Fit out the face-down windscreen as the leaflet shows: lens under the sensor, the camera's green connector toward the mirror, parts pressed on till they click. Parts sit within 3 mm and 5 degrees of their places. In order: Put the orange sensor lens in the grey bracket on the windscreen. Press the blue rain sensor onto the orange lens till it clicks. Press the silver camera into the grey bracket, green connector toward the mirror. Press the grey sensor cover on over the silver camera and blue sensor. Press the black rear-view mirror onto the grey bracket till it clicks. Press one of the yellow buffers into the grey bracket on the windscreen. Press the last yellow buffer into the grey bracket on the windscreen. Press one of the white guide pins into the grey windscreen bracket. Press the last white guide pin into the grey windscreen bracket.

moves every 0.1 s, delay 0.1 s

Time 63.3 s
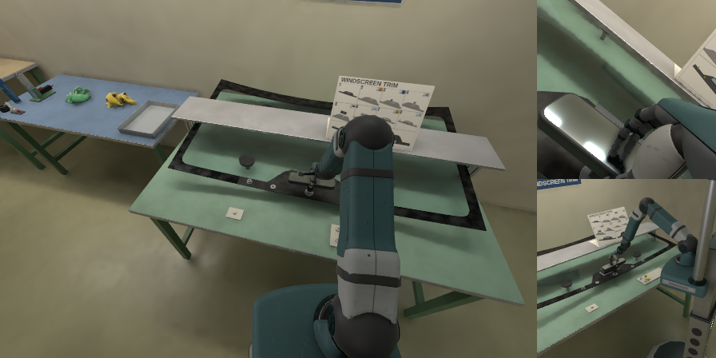C550 R551695418490599503523500597052t515514624i524581625m506580625e549569341

R500506500
R500505499
R500505499
R500504500
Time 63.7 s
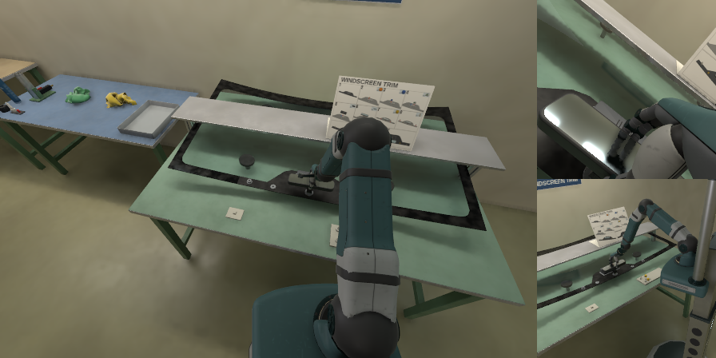C550 R551698418490599502523500597052t515514624i524581625m506580625e549570342

R500504500
R501504500
R501505500
R501505500
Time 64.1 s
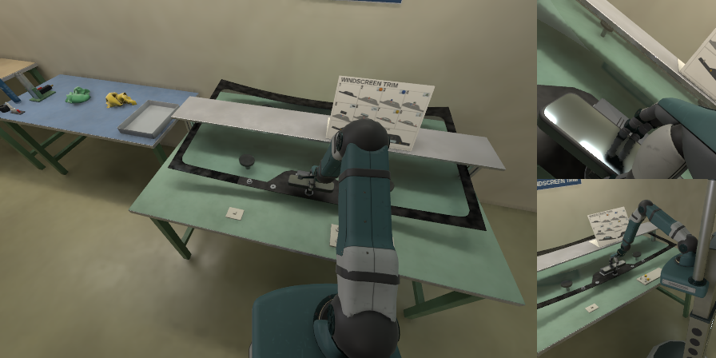C550 R552700418490599503523500597052t514514624i524580625m506580625e550572343

R501505500
R500506500
R500506500
hold
R500504500
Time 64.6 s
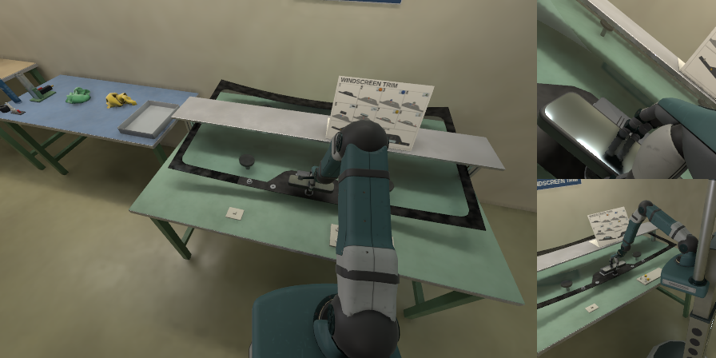C550 R552700418490599503523500597051t514513624i524580625m506580625e550573344

R500501500t505538489i498481497m500481495
R500498500
R500497500
hold
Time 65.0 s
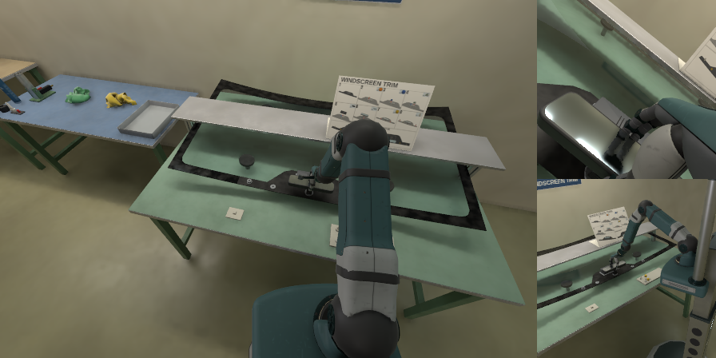C550 R552700418490599502523500597051t514514624i524580625m506580625e550572342

hold
R500499500t503520497i499490499m500490498
R500498500t500499500i500499500m500499500
R500491500t500498500i500502500m500502500
R503481497500501500500t500496500i500504500m500504500
R515474483500502499500t500490500i500510500m500510500
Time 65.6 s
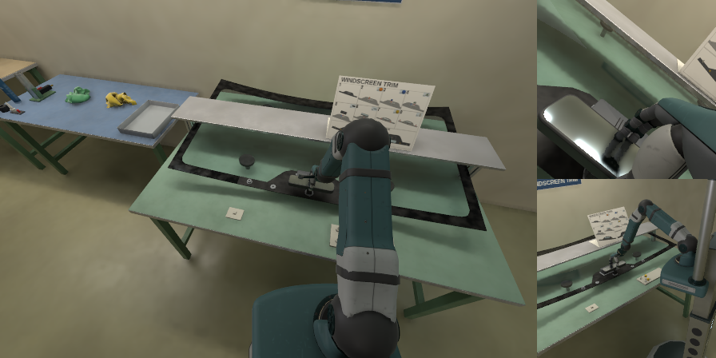C550 R552696417490599503524500597057t514511624i524583625m507583626e550569341

R528475467500504498500i500510500m500511500
R537484456499506498500t501495500i500503500m500504500
R543494451498507498500t501500500
R545505449498508497500
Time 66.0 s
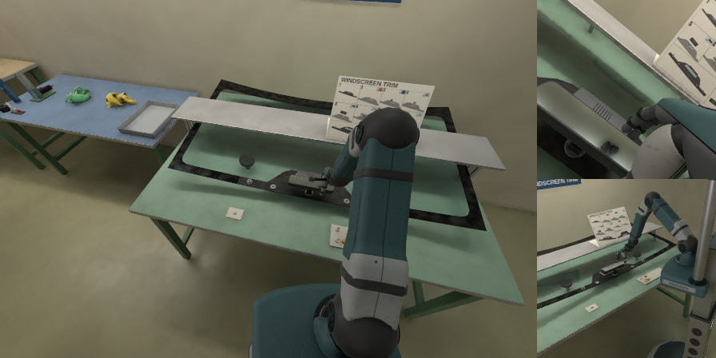C550 R567689401493600503531499595073t515503625i524590626m507591626e556558332

R545513449498508497500
R544522450498508497500t500501500
R543530453498508497500
R538539458498508497500
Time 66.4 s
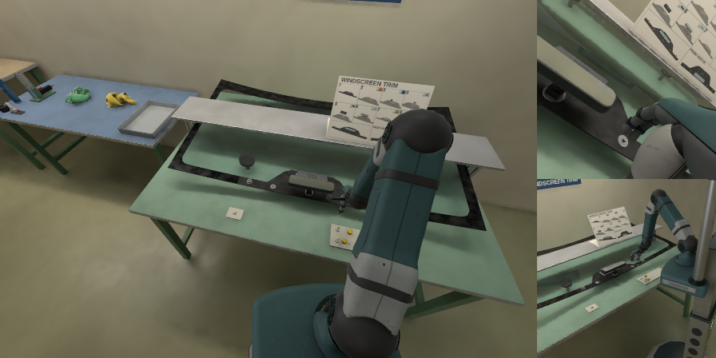C550 R582695383496600502541500591071t515504625i524589626m507590626e565558330

R532544464498507497500
R523540475499504498500
R514530485499503499500
R507516493
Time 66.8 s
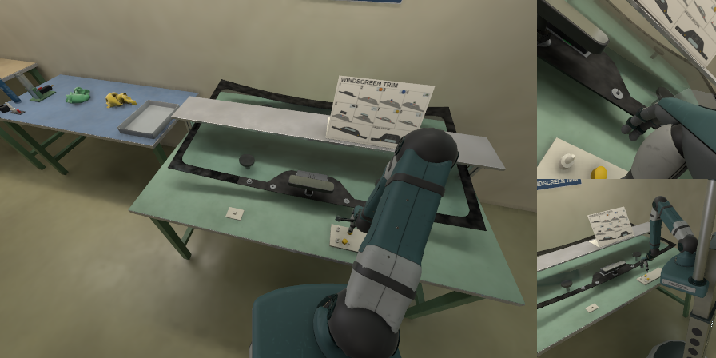C550 R594713369499600500549500587071t515504625i524589626m507590626e579573334

R503505497
hold
hold
R501507500t500505500i500495500m500494500
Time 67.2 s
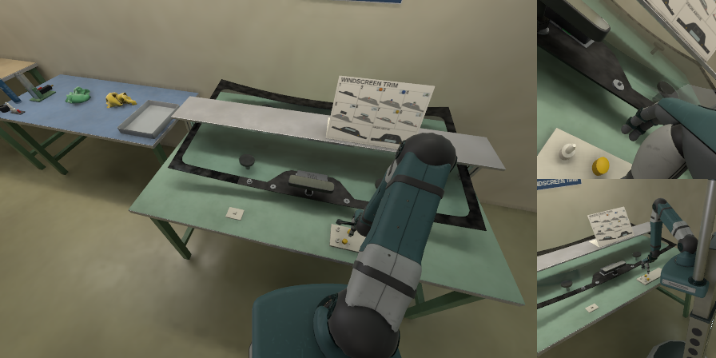C550 R595714369500600500549500587071t515504625i524589626m507590626e580574334

R501515500t500511500i500489500m500488500
R500521500t500511500i500489500m500488500
R500523500t500510500i500489500m500487500
R500519500t500510500i500495500m500494500
